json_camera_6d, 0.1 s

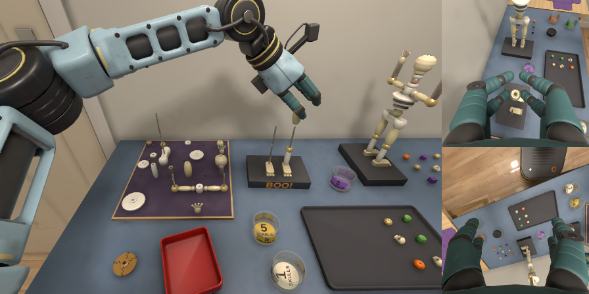R 375 5 163, 0 80 61, -94 -21 27, 112, tips 19 -66 131, 19 66 131, -19 66 131, -19 -66 131. L 175 -89 445, 68 50 54, 18 59 -78, 7, tips 19 13 129, 19 -10 129, -19 -16 131, -19 16 131. Base. Head 20 37. Camera 402, 0 -79 -61
{"right": {"position": [0.375, 0.005, 0.163], "rotation": [-0.339, 0.569, -0.749, -0.941, -0.206, 0.270], "gripper": 0.112, "thumb": [0.019, -0.066, 0.131], "index": [0.019, 0.066, 0.131], "middle": [-0.019, 0.066, 0.131], "ring": [-0.019, -0.066, 0.131]}, "left": {"position": [0.175, -0.089, 0.445], "rotation": [0.708, -0.633, -0.314, 0.183, 0.594, -0.784], "gripper": 0.007, "thumb": [0.019, 0.013, 0.129], "index": [0.019, -0.010, 0.129], "middle": [-0.019, -0.016, 0.131], "ring": [-0.019, 0.016, 0.131]}, "base": [0.000, 0.000, 0.000], "head": [0.346, 0.650]}

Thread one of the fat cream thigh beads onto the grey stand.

{"right": {"position": [0.375, 0.006, 0.163], "rotation": [-0.339, 0.570, -0.748, -0.941, -0.205, 0.270], "gripper": 0.112, "thumb": [0.019, -0.066, 0.131], "index": [0.019, 0.066, 0.131], "middle": [-0.019, 0.066, 0.131], "ring": [-0.019, -0.066, 0.131]}, "left": {"position": [0.175, -0.085, 0.447], "rotation": [0.708, -0.632, -0.314, 0.183, 0.594, -0.784], "gripper": 0.006, "thumb": [0.019, 0.013, 0.130], "index": [0.019, -0.010, 0.129], "middle": [-0.019, -0.011, 0.129], "ring": [-0.019, 0.011, 0.129]}, "base": [0.000, 0.000, 0.000], "head": [0.345, 0.650]}
